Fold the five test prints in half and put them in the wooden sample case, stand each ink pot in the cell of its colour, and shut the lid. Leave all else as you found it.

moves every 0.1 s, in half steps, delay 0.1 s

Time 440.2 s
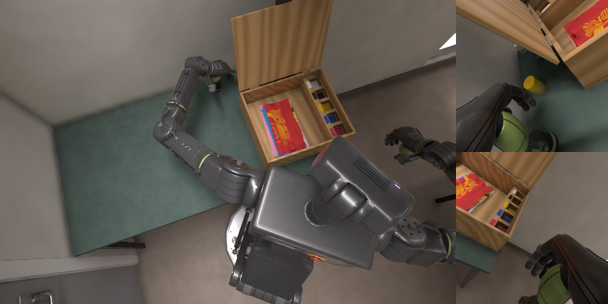C571 R646748340500600499483501599038t508506624i521562625m504557625r488558622l472559609e687700250 L489779431495599511411501454060t515490624i524416625m506416625r490460566l479461559e450725344

L473506513507506504500
L482504511505504504500
L488504507504504501500
L495502503502502501500
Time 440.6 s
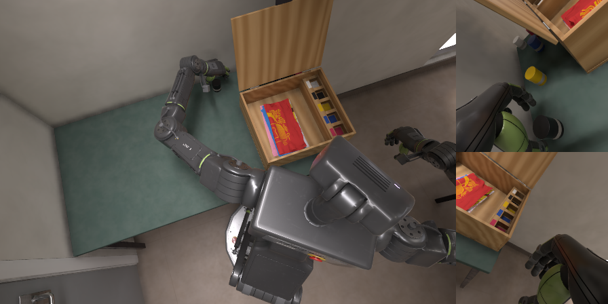C571 R646748340500600499483501599038t508506624i521562625m504557625r488558622l472559609e687700250 L484781434493599516410501457060t515490624i524416625m506416625r490460566l479461559e452726345

L498498499
hold
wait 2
L501500498
L501502498
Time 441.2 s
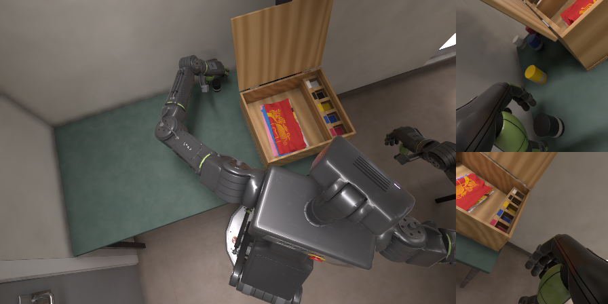C571 R646748340500600499483501599038t508506624i521562625m504557625r488558622l472559609e687700250 L484781434493599516410500457060t515490624i524416625m506416625r490460566l479461559e452726345

L501506498
L499508498
L499510498
L501512498502500501500
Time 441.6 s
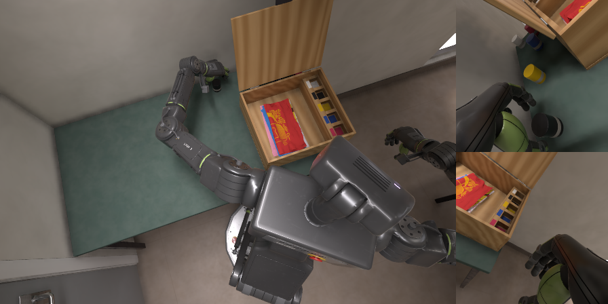C571 R646748340500600499483501599038t508506624i521562625m504557625r488558622l472559609e687700250 L484783434493599516410500457060t515490624i524416625m506416625r490460566l479461559e452727345

L501512498
L501512498
L501510498
L501508498
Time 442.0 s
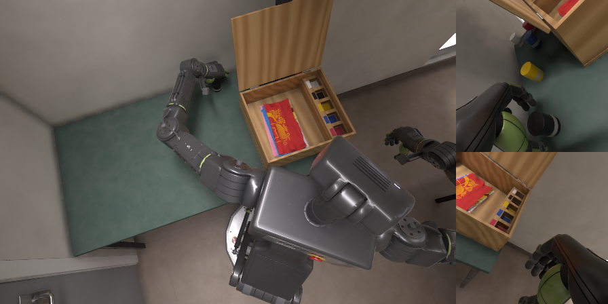C571 R646748340500600499483501599038t508506624i521562625m504557625r488558622l472559609e687700250 L484786434493598516410500457060t515490624i524416625m506416625r490460566l479461559e453728345

L499506498
L499504498
hold
hold
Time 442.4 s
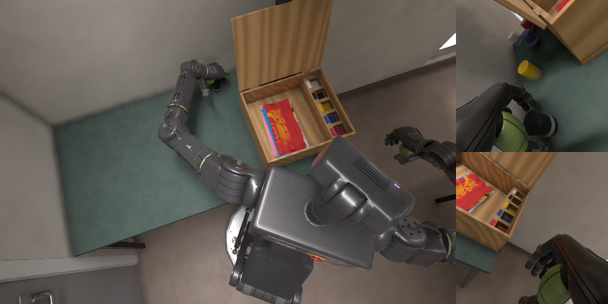C571 R646748340500600499483501599038t508506624i521562625m504557625r488558622l472559609e687700250 L484788434493598516410500457060t515490624i524416625m506416625r490460566l479461559e453729345

hold
Lt500495500i500505500m500505500
hold
Lt500495500i500505500
Lt500496500i500505500m500504500
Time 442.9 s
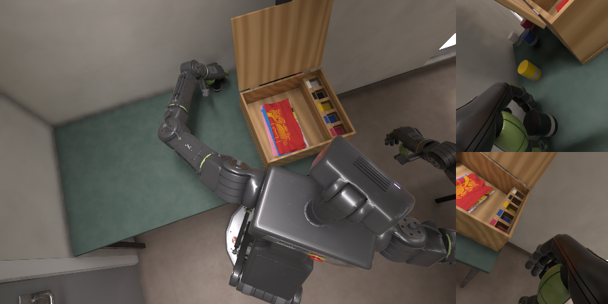C571 R646748340500600499483501599038t508506624i521562625m504557625r488558622l472559609e687700250 L484788434493598516410500457051t515486624i524420625m506421625r490460566l479461559e453729345

Lt500496500i500505500m500504500
Lt500496500i500505500m500504500
Lt500496500i500505500m500504500
Lt500496500i500505500m500504500
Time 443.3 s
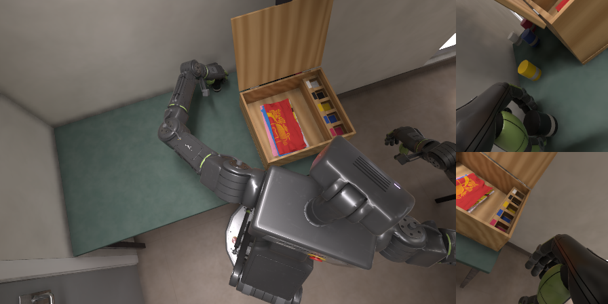C571 R646748340500600499483501599038t508506624i521562625m504557625r488558622l472559609e687700250 L484788434493598516410500457041t515482624i524426625m506425625r490460566l479461559e453729345

Lt500496500i500505500m500504500
Lt499500500i500505500m500504500
Lt500501500i500500499m500504501
Lt500499500i500501500m500499501
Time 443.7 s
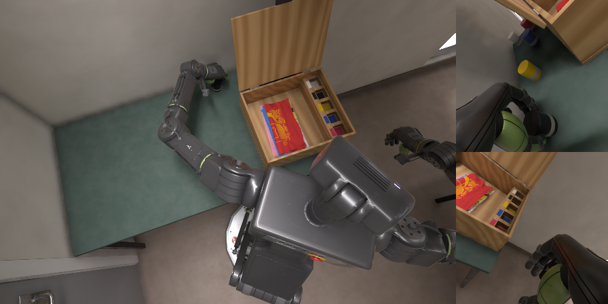C571 R646748340500600499483501599038t508506624i521562625m504557625r488558622l472559609e687700250 L484788434493598516410500457037t515481625i524430626m506429625r490460566l479461559e453729345

L501498498t501492499i500503500m500500499
Lt501486497i499506499m500503498r500500497l501500497
Lt501488498
Li499507498m500505499r500500497
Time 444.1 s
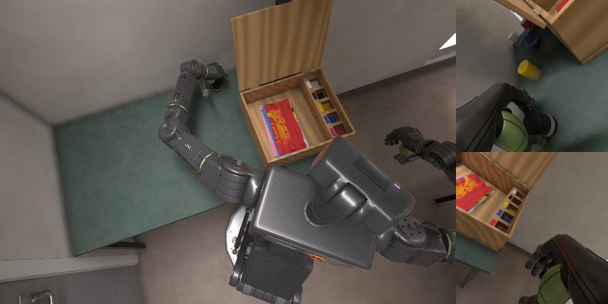C571 R646748340500600499483501599038t508506624i521562625m504557625r488558622l472559609e687700250 L484788434493598516410500457035t515479624i524429626m506429625r490460564l479461557e454729345

Li499508499r500500497l501500497
Lt501489498
Lt501488498r500500497
Lr500500497l500500498
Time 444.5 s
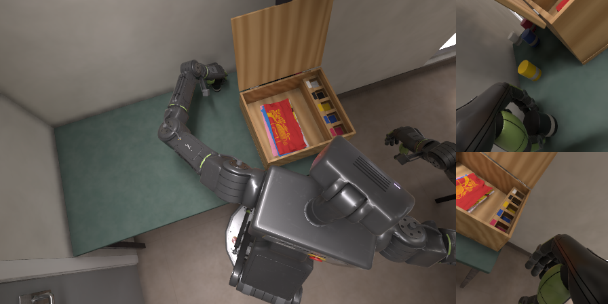C571 R646748340500600499483501599038t508506624i521562625m504557625r488558622l472559609e687700250 L484788434493598516410500457035t515479624i524430626m506430625r490460561l479461555e454729345

Li499508498l500500498
Lt501487498m500505499r500499497l500499498
hold
Ll500499499
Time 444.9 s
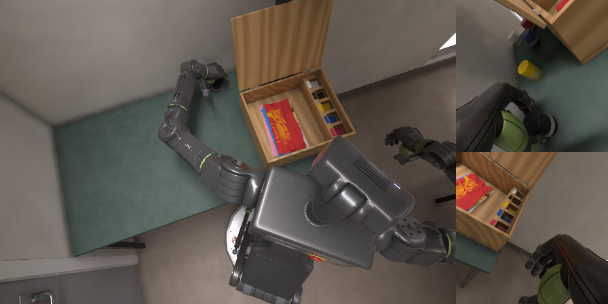C571 R646748340500600499483501599038t508506624i521562625m504557625r488558622l472559609e687700250 L484788434493598516410500457035t515480624i524430626m506430625r490459557l479460552e454729345

Lt501486497r500499499l500499499
hold
Lt501485497m500505498r499499499l500499499
Li499508498r499499499
hold
Li499509498r500499499
hold
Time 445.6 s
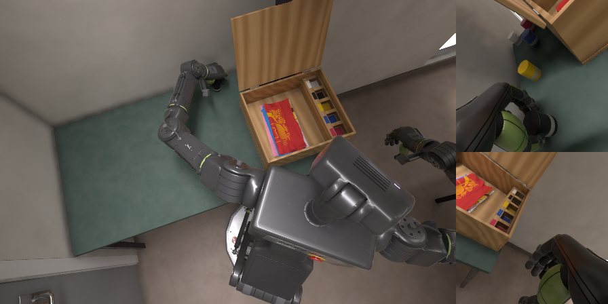C571 R646748340500600499483501599038t508506624i521562625m504557625r488558622l472559609e687700250 L484788434493598516410500457035t515479624i524430626m506430625r490458556l478459551e454729345

hold
L500486494
L501474490
L499460481498498501500e474474488
L501452469498496499500
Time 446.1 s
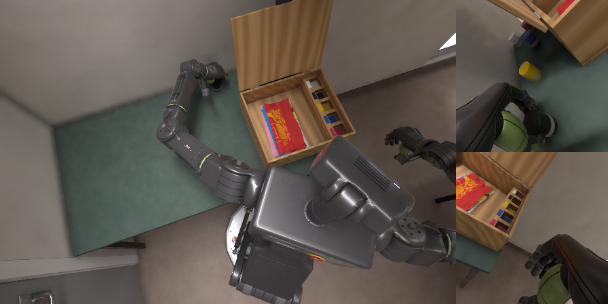C571 R646748340500600499483501599038t508506624i521562625m504557625r488558622l472559609e687700250 L484784433492598516410500457035t515479624i524430626m506430625r490457556l478459551e450726344

L501446456500492500500
L500446444500490500500
L505446437500490500500
L510448434499488498500
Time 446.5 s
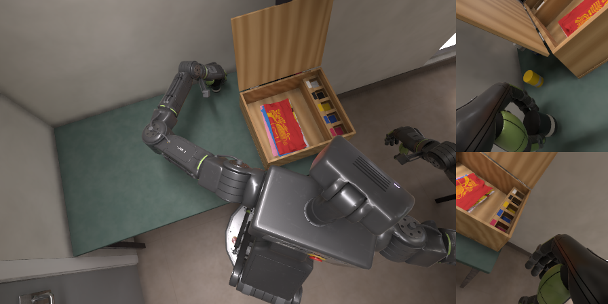C571 R646748340500600499483501599038t508506624i521562625m504557625r488558622l472559609e687700250 L484775424491598515412499452035t515479624i524430626m506430625r490457556l478459551e442719337

L518450434499486498500
L526450437498484499500
L532450435500482500500
L535450433500480500500
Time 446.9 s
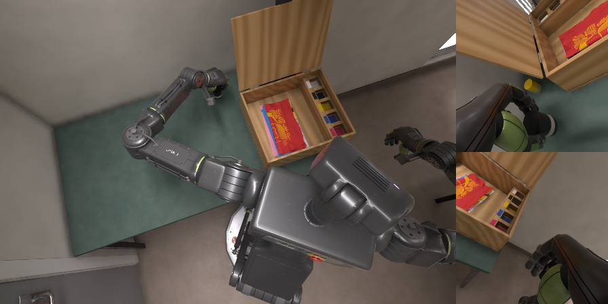C571 R646748340500600499483501599038t508506624i521562625m504557625r488558622l472559609e687700250 L488763409489598514419500442035t515479624i524430626m506430625r490457556l478459551e432697327

L536456436498478499500
L538464445498478499500
L541476456498480499500
L546484466499482498500t502485497m500505499
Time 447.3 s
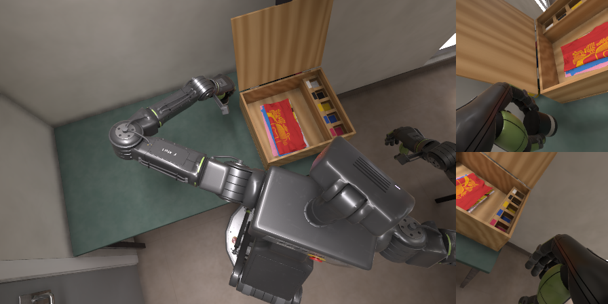C571 R646748340500600499483501599038t508506624i521562625m504557625r488558622l472559609e687700250 L496755396487598512429499430035t515479624i524430626m506430625r490457556l478459551e431688324

L558488476499484498500
L570488484500484500500
L580492491500484500500e543634557
L589492498500484500500e568636571
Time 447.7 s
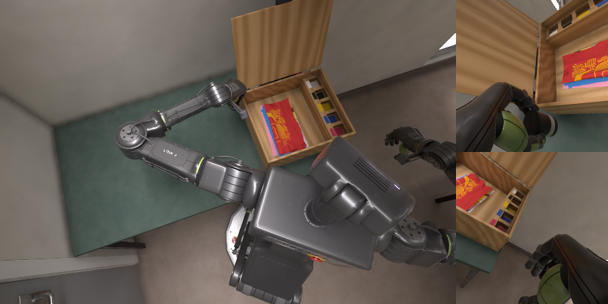C571 R646748340500600499483501599038t508506624i521562625m504557625r488558622l472559609e687700250 L509753391487599510438500421035t515479624i524430626m506430625r490457556l478459551e435708332

L591492505499486502500e587616579
L589494508499486502500e598588578
L584496511500482500500
L579498514500480500500
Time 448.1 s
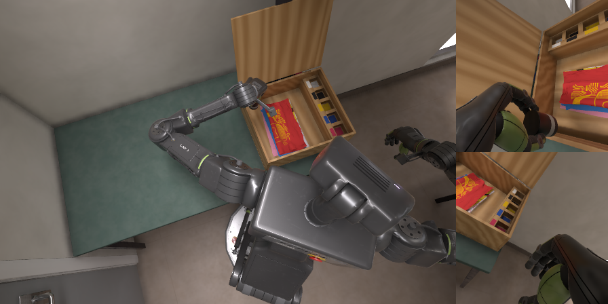C571 R646748340500600499483501599038t508506624i521562625m504557625r488558622l472559609e687700250 L526752392486599509446499416035t515479624i524430626m506430625r490457556l478459551e450725344

L576500517500478500500
L576500519502476501500
L578500519502476501500
L580498520500476500500
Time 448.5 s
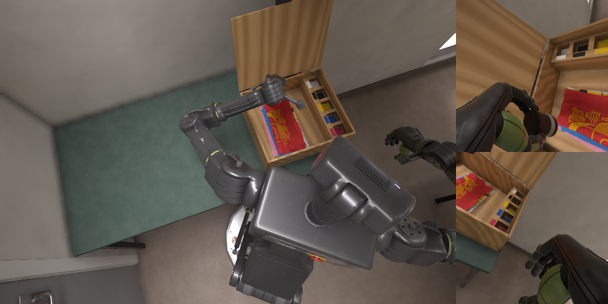C571 R646748340500600499483501599038t508506624i521562625m504557625r488558622l472559609e687700250 L544752396484599506462500408035t515479624i524430626m506430625r490457556l478459551e473734356

L577500521500476500500
L575500521502478501500
L573500522502478501500
L568500523500476500500
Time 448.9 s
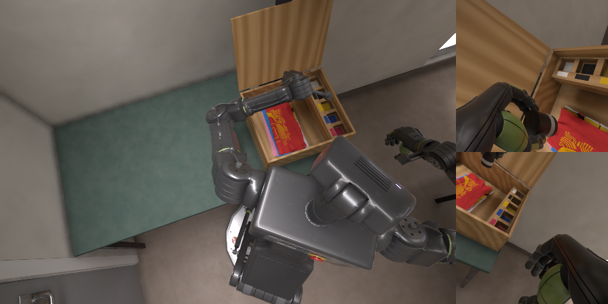C571 R647748340500600499483501599038t508506624i521562625m504557625r488558622l472559609e687700250 L561752401483598503479499402035t515479624i524430626m506430625r490457556l478459551e495736363

L563502521500474500500
L559502518501474498500e574474510
L555502517502474499500e565458513
L553502518502474501500e564452511
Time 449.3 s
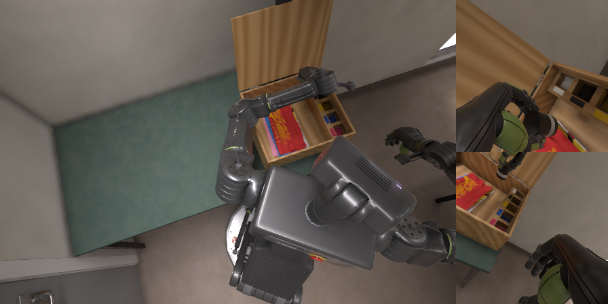C571 R647748340500600499484501599038t508506624i521562625m504557625r488558622l472559609e687700250 L576753406483598499498499400035t515479624i524430626m506430625r490457556l478459551e514732365

L551504518500472500500e571462501
L547506516501472498500e574474491
L543508515501472498500e574476485
L540512514500474500500e570470484
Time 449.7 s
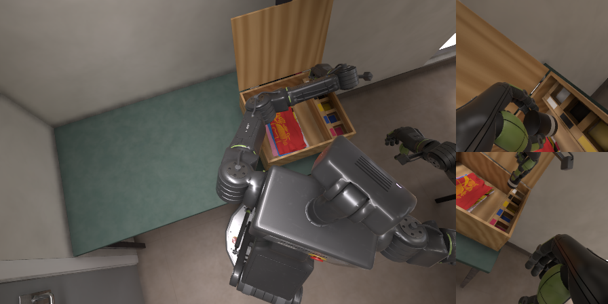C571 R647748340500600499483501599038t508506624i521562625m504557625r488558622l472559609e687700250 L588755410483598496519499402035t515479624i524430626m506430625r490457556l478459551e529724365

L533522510502478501500e559470485
L525528508502484499500e546476487
L515528507501490498500e533482489
L507526504500494500500e524486491
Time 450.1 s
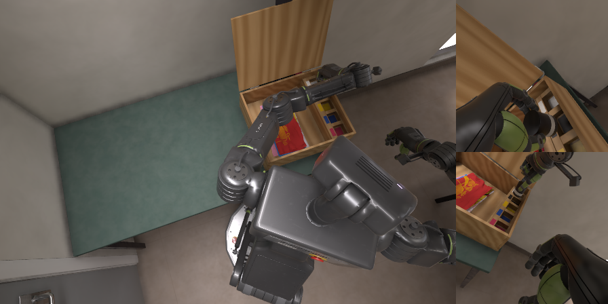C571 R647748340500600499483501599038t508506624i521562625m504557625r488558622l472559609e687700250 L596759412484598494535500406035t515479624i524430626m506430625r490457556l478459551e541718362

L502516501500496500500
hold
hold
hold
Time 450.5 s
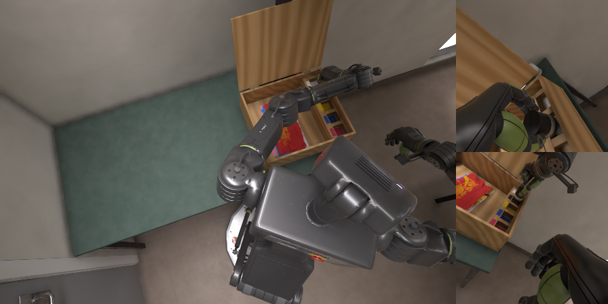C571 R647748340500600499483501599038t508506624i521562625m504557625r488558622l472559609e687700250 L598764413484598493538500408035t515479624i524430626m506430625r490457556l478459551e544717361

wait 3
L494496500
hold
hold
L497498497
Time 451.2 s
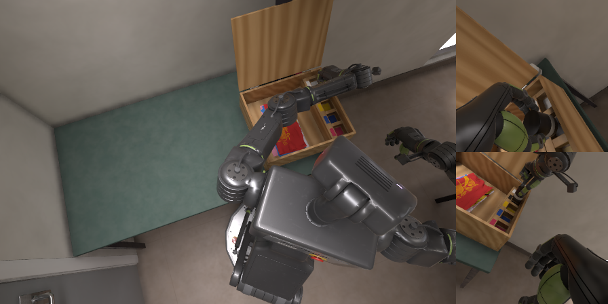C571 R647748340500600499483501599038t508506624i521562625m504557625r488558622l472559609e687700250 L597764413484598493538499408035t515479624i524430626m506430625r490457556l478459551e544717361

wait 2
L498502499
L500506500
L501508498e507492498
L501508498e506490500
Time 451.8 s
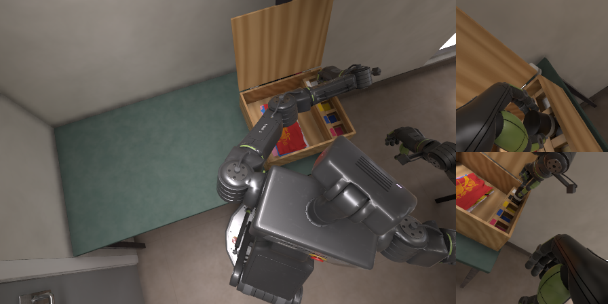C571 R647748340500600499483501599038t508506624i521562625m504557625r488558622l472559609e687700250 L598765413484598493538499408035t515479624i524430626m506430625r490457556l478459551e545717360

L498506499e504492499
L499508498e505494497
L498508499e506496495
L496508499e505496497
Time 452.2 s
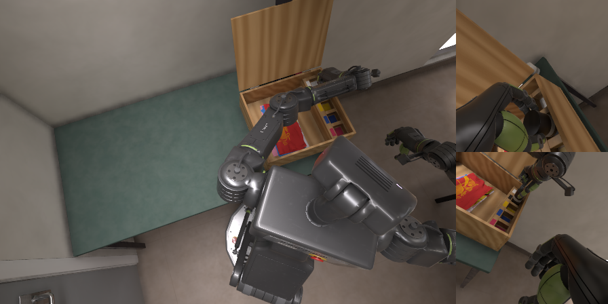C571 R647748340500600499483501599038t508506624i521562625m504557625r488558622l472559609e687700250 L598767413484598493538500408035t515479624i524430626m506430625r490457556l478459551e545716361

L497508497e502496499
L496506499e504496499
L496506499e505498497
L497508497e507498496
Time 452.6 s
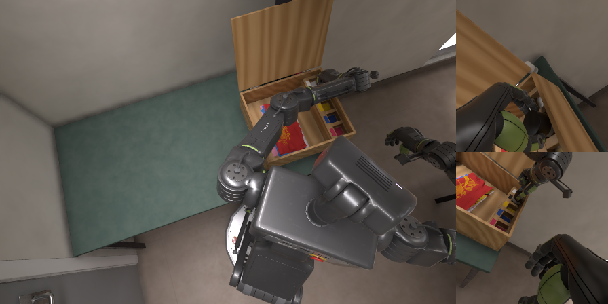C571 R647748340500600499483501599038t508506624i521562625m504557625r488558622l472559609e687700250 L598769414484598493538500408035t515479624i524430626m506430625r490457556l478459551e545715361

L497510497
L497508497
L499508498
L499508498
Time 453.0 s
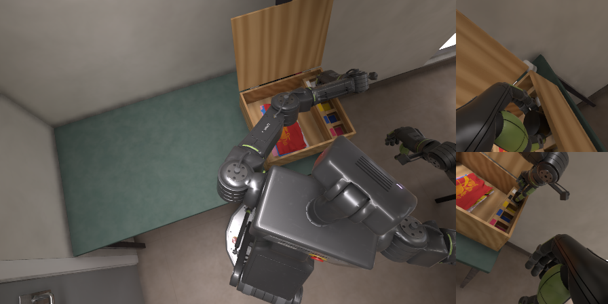C571 R647748340500600499483501599038t508506624i521562625m504557625r488558622l472559609e687700250 L598772414484598493538500408035t515479624i524430626m506430625r490457556l478459551e545715360

L496508499t502485497i499510497m500504499
L496508499
L497496497
hold
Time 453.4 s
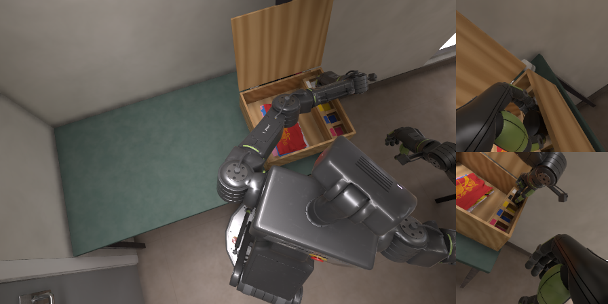C571 R647748340500600500483501599038t508506624i521562625m504557625r488558622l472559609e687700250 L598773414484598493538500408035t515479624i524431625m506430625r490457556l478459551e546716360

hold
L496498499
hold
hold
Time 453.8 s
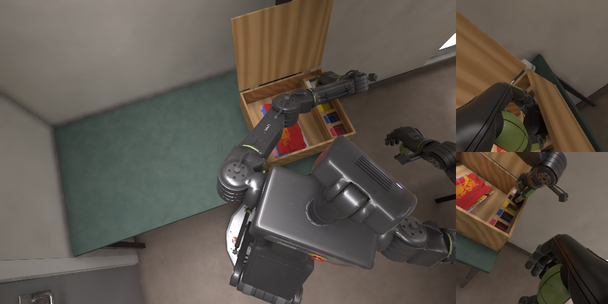C571 R647748340500600499483501599038t508506624i521562625m504557625r488558622l472559609e687700250 L598773414484598493538500408035t515479624i524430625m506430625r490457556l478459551e546716360

Lt502489498i499507498m500503499
Lt500496500i500502500m500501500
Lt500501500i500499500m500499500
Lt500503500i500497500m500497500
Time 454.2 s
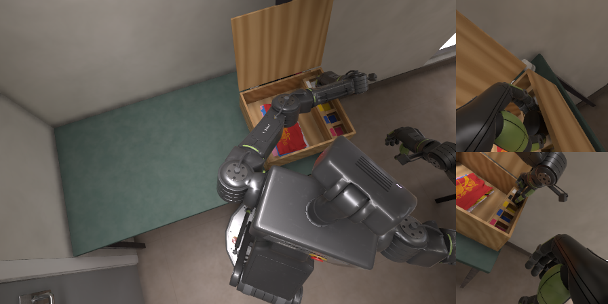C571 R647748340500600499483501599038t508506624i521562625m504557625r488558622l472559609e687700250 L598773414484598493538500408036t516480625i524430625m506430626r490457556l478459551e546716360

Lt500505500i500495500m500495500
Lt500505500i500493500m500493500r500500503l500500503
Lt500502500i499495500m500495500r500501503l500501503
Lr500502507l501502506
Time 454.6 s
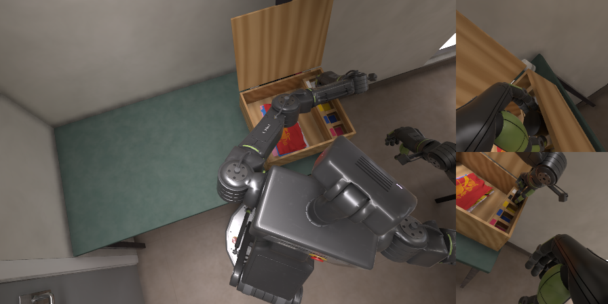C571 R647748340500600499483501599038t508506624i521562625m504557625r488558622l472559609e687700250 L598773414484598493538500408045t515484625i524425625m506425626r490457556l478459551e546716360

Lr500501504l500501503
hold
Lr500500502l500500502
hold
Lr500500502
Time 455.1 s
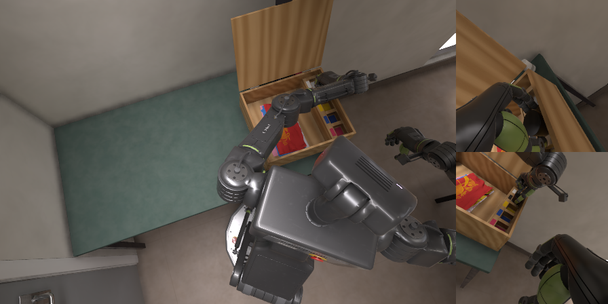C571 R647748340500600499483501599038t508506624i521562625m504557625r488558622l472559609e687700250 L598773414484598493538500408048t515485625i523422625m506422626r490459563l478460558e546716360

Lr500500502l500500502
hold
Ll501500501
Lr500501501
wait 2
L497492497
L497488497l500501501
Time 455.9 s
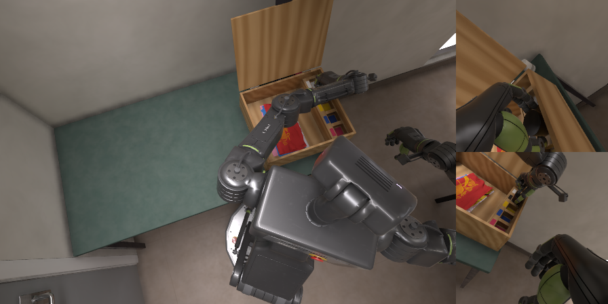C571 R647748340500600499483501599038t508506624i521562625m504557625r488558622l472559609e687700250 L598773413484598493538500408048t515485625i523422625m506422626r490460566l479460559e546716360

L496480499e501484504
L496474499e498480506
L494470498e496480507
L492470498
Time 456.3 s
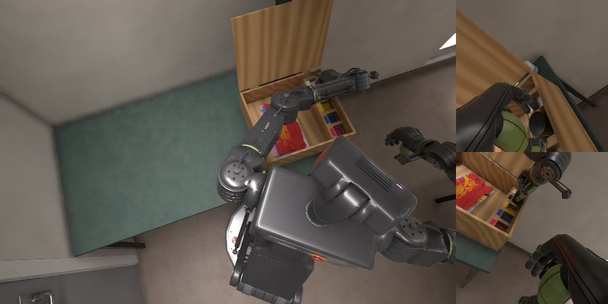C571 R647748340500600499483501599038t508506624i521562625m504557625r488558622l472559609e687700250 L598769413484598493538500408048t515485625i523422625m506422626r490460566l479461560e545713361

L490468497
L489468495
L489470495e486478510
L487474496e490476512
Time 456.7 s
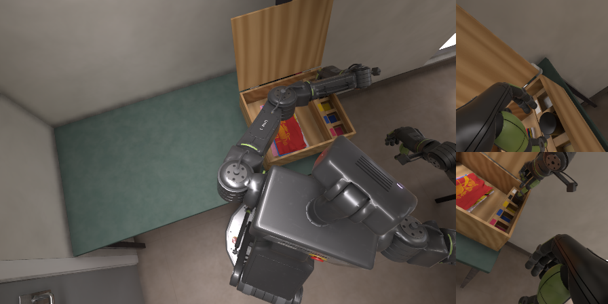C571 R647748340500600499483501599038t508506624i521562625m504557625r488558622l472559609e687700250 L596762413484599493538500408048t515485625i523422625m506422626r490460566l479461560e541709365

L489480495e492488506
L491488495e495496503
L492494498e499494502
Le502500499
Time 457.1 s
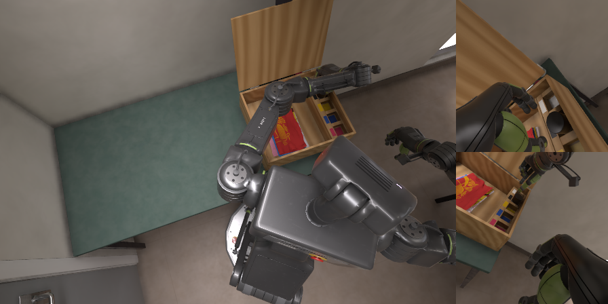C571 R647748340500600499483501599038t508506624i521562625m504557625r488558622l472559609e687700250 L595759412484598493538500408048t515485625i523422625m506422626r490460566l479461560e539707366

hold
hold
L491496495500504500500t500505500i500494500m500495500
L480494490500510500500
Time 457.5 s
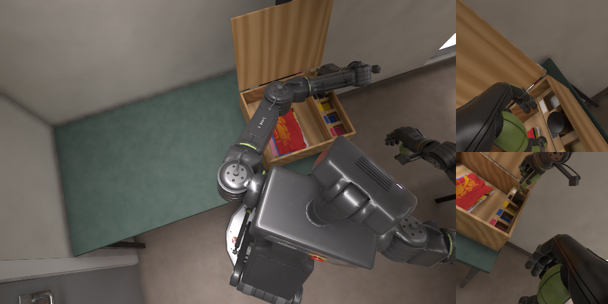C571 R647748340500600499483501599038t508506624i521562625m504557625r488558622l472559609e687700250 L595759412484598493538500407048t515485625i523422625m506422626r490460566l479461560e539707366

L468492488501514498500
L458490485501518498500
L449490480500524500500m500499500
L444490479500526500500e423494520
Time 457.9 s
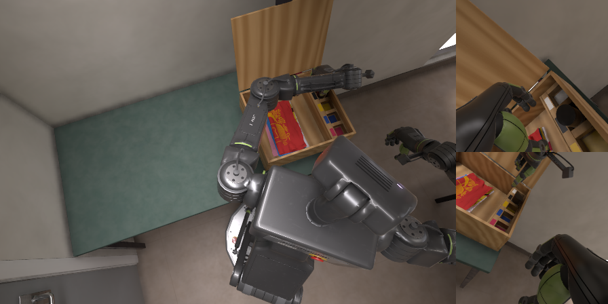C571 R647748340500600499483501599038t508506624i521562625m504557625r488558622l472559609e687700250 L586757409484599496524500403058t515489625i524417625m506417625r490460566l479461560e524708371

L442490478498528499500e418490517
L442488478498528499500
L442490478500528500500
L442490478500528500500
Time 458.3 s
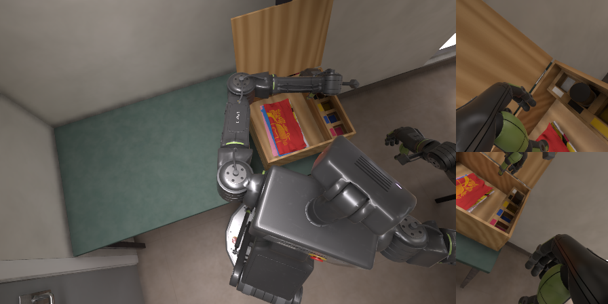C571 R647748340500600499483501599038t508506624i521562625m504557625r488558622l472559609e687700250 L574756405483599500503500400058t515490625i524416625m506417625r490460566l479461560e506706374

L442492478499526502500
L442494478500526500500
L440494478498528499500
L438494477498528499500
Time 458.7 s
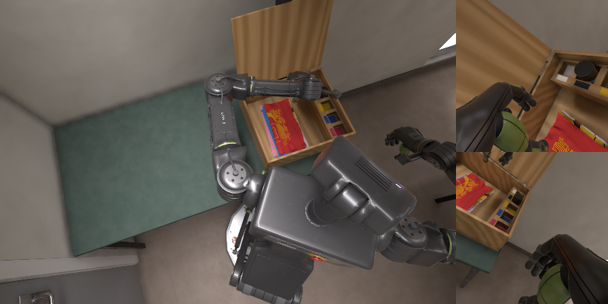C571 R647748340500600499483501599038t508506624i521562625m504557625r488558622l472559609e687700250 L561754401483599503482500402059t515490625i524416625m506417625r490460566l479461560e488705372

L440494478500526500500
L439496479500528500500e421488472
L437498479498528499500e419486465
L438496477498528499500e420488459
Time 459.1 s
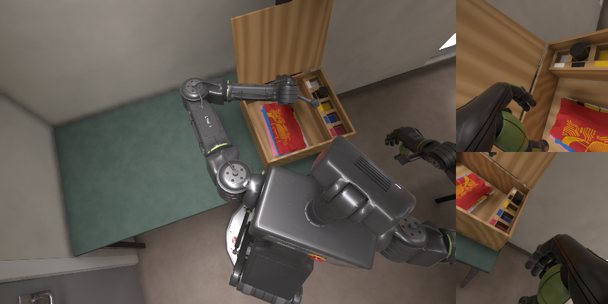C571 R647748340500600499483501599038t508506624i521562625m504557625r488558622l472559609e687700250 L548754396484599507462500408059t515490625i524416625m506417625r490460566l479461560e469703366

L438498477500526500500e420486455
L436498478500526500500
L431498479500528500500
L428498482500528500500
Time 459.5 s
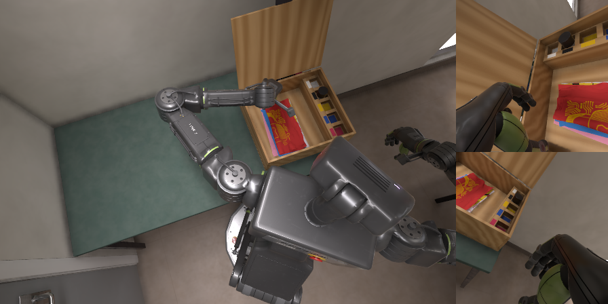C571 R646748340500600499483501599038t508506624i521562625m504557625r488558622l472559609e687700250 L534754392486598510443500418059t515490625i524416625m506417625r490460566l479461560e451700354

L421502484500526500500
L419502486500526500500
L416504489500528500500
L416506493500528500500
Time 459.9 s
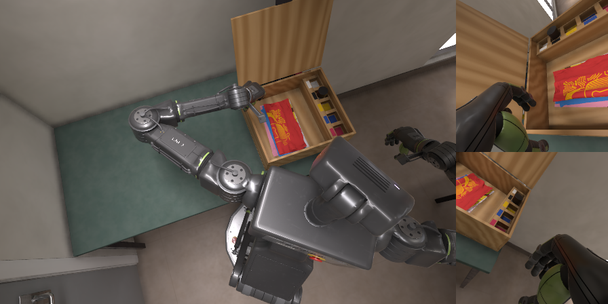C571 R646748340500600499483501599038t508506624i521562625m504557625r488558622l472559609e687700250 L519754389487598513429500429059t515490625i524416625m506417625r490460566l479461560e439698340

L420506496500528500500
L425506500502528501500
L433506507502528501500
L442506514502528501500
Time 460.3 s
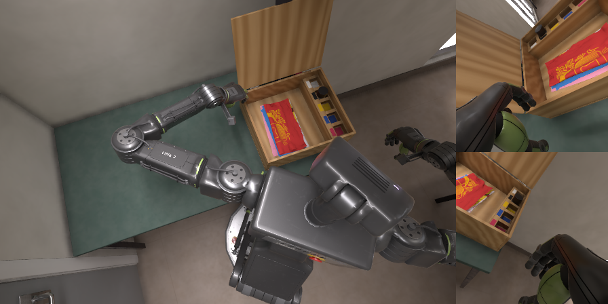C571 R646748340500600499483501599038t508506624i521562625m504557625r488558622l472559609e687700250 L501756390491598516415500448059t515490625i524416625m506417625r490460566l479461560e429694321

L452508519502528501500
L459512523499528502500
L465518533499528502500
L466526544502528501500
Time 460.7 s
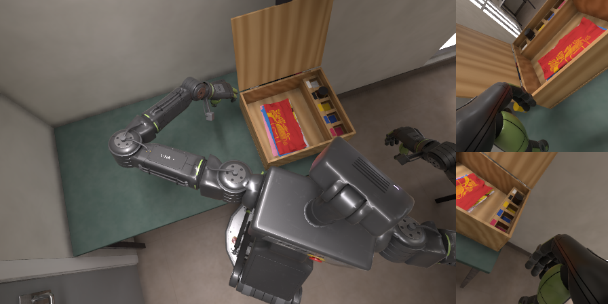C571 R646748340500600499483501599038t508506624i521562625m504557625r488558622l472559609e687700250 L491759396494598518406500466059t515490625i524416625m506417625r490460566l479461560e430694322

L465530552502530501500
L465532554502530501500
L469532553502528501500
L476530551504526501500e530512559
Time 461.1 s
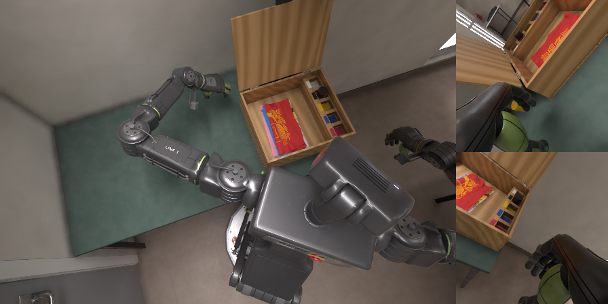C571 R646748340500600499483501599038t508506624i521562625m504557625r488558622l472559609e687700250 L485766406498598519401501485059t515490625i524416625m506417625r490460566l479461560e433697329

L489528551504518501500
L505524554502512501500
L523526555499510502500
L537522557501508502500
